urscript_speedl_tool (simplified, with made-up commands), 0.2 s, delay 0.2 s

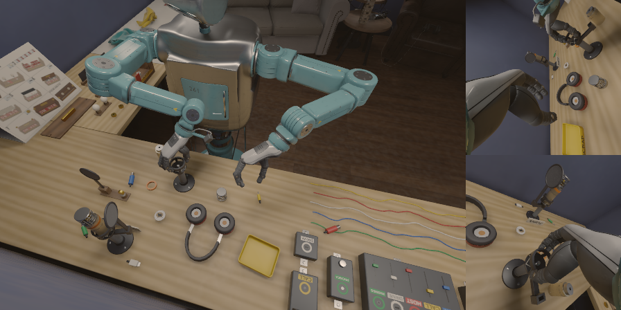R -198 673 455, 1 100 -1, -84 0 -54, 49, tips 13 13 124, 23 75 125, 5 79 125. L 57 592 343, -8 92 -39, 97 17 20, 42, tips 15 -18 125, 21 -75 126, 4 -76 125. Base. Camera 823, 0 80 60, 100 0 0

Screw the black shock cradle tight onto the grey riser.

right: speedl(in_tool([0.000, 0.002, 0.000, 0.00, -0.03, 0.12]), a=5)
right: rq_move(174)
right: set_thumb([-0.007, -0.003, 0.004])
right: set_index([0.000, 0.000, 0.000])
right: set_middle([-0.002, -0.006, -0.001])
left: speedl(in_tool([0.000, 0.000, 0.000, 0.00, 0.00, 0.00]), a=5)
left: rq_move(142)
left: set_thumb([0.000, 0.000, 0.000])
left: set_index([0.000, 0.000, 0.000])
left: set_middle([0.000, 0.000, 0.000])
set_base([0.000, 0.000, 0.00])
